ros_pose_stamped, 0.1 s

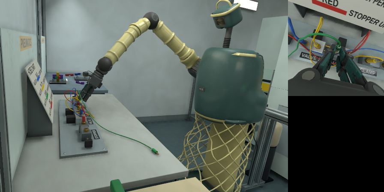R 950 -154 129, 52 -1 -85, -2 -100 0, 14. Camera 1125 1015 448, -43 -87 -24, -90 42 10
pose: {position: {x: 0.9498, y: -0.1538, z: 0.1285}, orientation: {x: 0.963, y: -0.012, z: 0.270, w: 0.003}}
gripper: {position: 0.0136}

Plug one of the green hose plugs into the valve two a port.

pose: {position: {x: 0.9498, y: -0.1531, z: 0.1150}, orientation: {x: 0.963, y: -0.012, z: 0.270, w: 0.003}}
gripper: {position: 0.0000}
